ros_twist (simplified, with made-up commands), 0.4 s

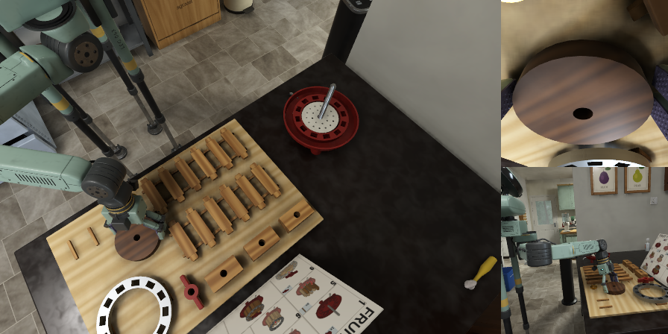R 687 -178 780, 20 -19 -96, 67 74 0, 116. Base. Camera 999 -46 1551, -30 28 -91, 67 74 0

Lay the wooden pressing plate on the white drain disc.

twist: {linear: {x: 0.010, y: 0.112, z: 0.128}, angular: {x: 0.00, y: 0.00, z: 0.16}}
gripper: {position: 0.107}
cmd_vel: {linear: {x: 0.000, y: 0.000}, angular: {z: 0.000}}
